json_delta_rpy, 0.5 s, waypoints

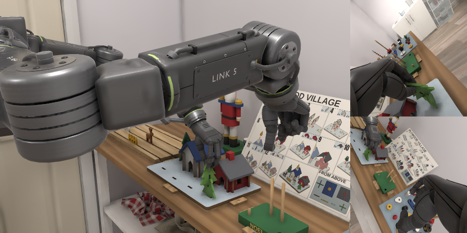R 500 -401 1047, 0 0 -100, 83 56 0, 24, tips 13 14 91, 14 65 91, 5 36 62, -9 34 55, -18 33 50. L 549 -46 873, 5 -8 -100, -28 96 -9, 1, tips 13 -31 104, 21 -44 105, 6 -46 106, -9 -36 47, -18 -35 43. Base. Camera 114 -908 1280, 35 90 -27, 93 -38 -4

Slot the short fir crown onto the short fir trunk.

{"right": {"position": {"x": -0.3, "y": 0.9, "z": -0.5}, "rotation": {"roll": 0.3, "pitch": 0.2, "yaw": 0.1}, "grip": 0.31, "thumb": {"thumb_x": -0.1, "thumb_y": -0.1, "thumb_z": 0.0}, "index": {"index_x": 0.0, "index_y": 0.1, "index_z": 0.0}, "middle": {"middle_x": 0.0, "middle_y": 0.2, "middle_z": -0.2}, "ring": {"ring_x": -0.1, "ring_y": 1.0, "ring_z": -1.0}, "little": {"little_x": 0.1, "little_y": 0.1, "little_z": -0.2}}, "left": {"position": {"x": 0.0, "y": 0.2, "z": -6.0}, "grip": 0.00, "thumb": {"thumb_x": 4.0, "thumb_y": -15.0, "thumb_z": -6.0}, "index": {"index_x": -2.6, "index_y": 7.9, "index_z": -2.8}, "middle": {"middle_x": -0.9, "middle_y": 6.8, "middle_z": -3.0}, "ring": {"ring_x": -0.3, "ring_y": 0.6, "ring_z": -0.4}, "little": {"little_x": 0.6, "little_y": 0.9, "little_z": -0.1}}, "base": {"forward": -0.2, "left": -0.4, "turn_left": 0.0}}
